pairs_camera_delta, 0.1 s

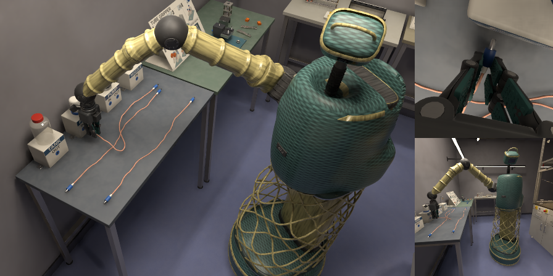R -518 -31 1685, -9 67 74, 45 -64 63, 14. Camera 1298, 5 -68 -73

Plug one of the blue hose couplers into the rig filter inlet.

position x=-5 y=-2 z=+1 rotation rx=+0.0 ry=-0.3 rz=+0.2 grip=-14
